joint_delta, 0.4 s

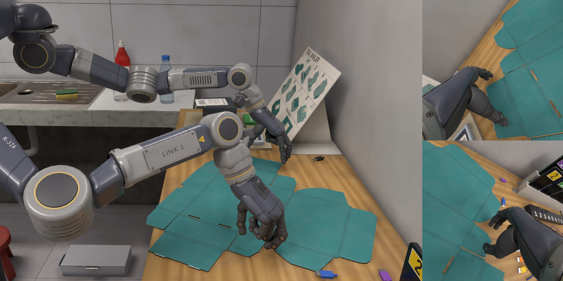R joints 24 68 -68 63 37 -83 57, 647 -188 840, -14 7 -99, 89 -42 -15, 42, tips 15 18 124, 24 75 125, 6 75 125, -10 40 66, -22 39 60. L joints 17 70 -49 39 49 -67 -6, 710 189 843, -12 4 -99, -95 30 13, 96, tips 15 12 123, 24 -105 124, 6 -106 125, -10 -40 67, -21 -39 59. Torso joints 508. Base. Camera 550 -839 1335, 0 92 -40, 100 0 1

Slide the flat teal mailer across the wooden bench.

R501471490500479521510501t500500500i500500500m500500500r500500500l500501500 L505473499502493521491500t500500500i500500500m500500500r500500500l500500501 B500500500
